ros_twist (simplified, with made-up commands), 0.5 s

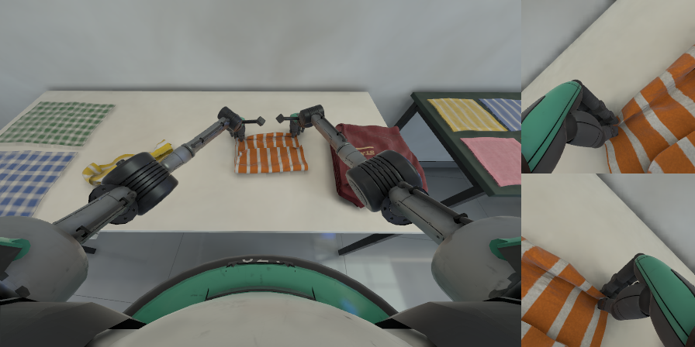R 681 -149 797, 3 0 -100, 100 8 3, 0, tips 14 37 126, 21 51 126, 3 53 126, -13 47 122, -28 49 109. L 658 85 796, 1 0 -100, -100 0 -1, 0, tips 14 -37 125, 21 -49 125, 2 -50 125, -12 -47 121, -28 -49 109. Base. Head 0 54. Camera 92 0 1370, 54 0 -84, 0 -100 0

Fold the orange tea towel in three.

right_twist: {linear: {x: -0.004, y: 0.001, z: 0.027}, angular: {x: 0.00, y: -0.01, z: 0.00}}
right_gripper: {position: 0.000}
right_thumb: {thumb_x: 0.000, thumb_y: 0.000, thumb_z: 0.000}
right_index: {index_x: 0.000, index_y: 0.000, index_z: 0.000}
right_middle: {middle_x: 0.000, middle_y: 0.000, middle_z: 0.000}
right_ring: {ring_x: 0.000, ring_y: 0.000, ring_z: 0.000}
right_little: {little_x: 0.000, little_y: 0.000, little_z: 0.000}
left_twist: {linear: {x: -0.004, y: -0.002, z: 0.026}, angular: {x: 0.00, y: -0.02, z: -0.04}}
left_gripper: {position: 0.000}
left_thumb: {thumb_x: 0.000, thumb_y: 0.000, thumb_z: 0.000}
left_index: {index_x: 0.000, index_y: 0.000, index_z: 0.000}
left_middle: {middle_x: 0.000, middle_y: 0.000, middle_z: 0.000}
left_ring: {ring_x: 0.000, ring_y: 0.000, ring_z: 0.000}
left_little: {little_x: 0.000, little_y: 0.000, little_z: 0.000}
cmd_vel: {linear: {x: 0.000, y: 0.000}, angular: {z: 0.000}}
head: {pan: 0.00, tilt: 0.00}
